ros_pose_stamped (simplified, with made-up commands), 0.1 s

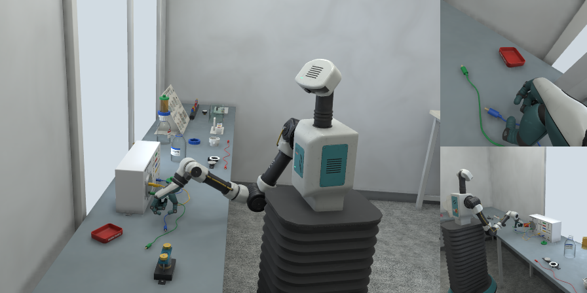R 542 -223 46, 1 29 -96, 100 -3 0, 14, tips 18 26 107, 18 67 108, 6 43 74, -10 40 66, -22 39 59. Base. Camera 687 1400 896, -21 -93 -32, -98 20 5
pose: {position: {x: 0.5417, y: -0.2225, z: 0.0457}, orientation: {x: -0.709, y: -0.690, z: -0.106, w: 0.104}}
gripper: {position: 0.0138}
thumb: {thumb_x: 0.0175, thumb_y: 0.0263, thumb_z: 0.1066}
index: {index_x: 0.0176, index_y: 0.0669, index_z: 0.1078}
middle: {middle_x: 0.0063, middle_y: 0.0434, middle_z: 0.0739}
ring: {ring_x: -0.0097, ring_y: 0.0402, ring_z: 0.0662}
little: {little_x: -0.0216, little_y: 0.0387, little_z: 0.0592}
base: {forward: 0.0000, left: 0.0000, turn_left: 0.000}

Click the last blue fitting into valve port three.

pose: {position: {x: 0.5409, y: -0.1983, z: 0.0178}, orientation: {x: -0.721, y: -0.678, z: -0.108, w: 0.100}}
thumb: {thumb_x: 0.0176, thumb_y: 0.0260, thumb_z: 0.1066}
index: {index_x: 0.0176, index_y: 0.0671, index_z: 0.1077}
middle: {middle_x: 0.0062, middle_y: 0.0440, middle_z: 0.0743}
ring: {ring_x: -0.0098, ring_y: 0.0401, ring_z: 0.0656}
little: {little_x: -0.0214, little_y: 0.0387, little_z: 0.0593}
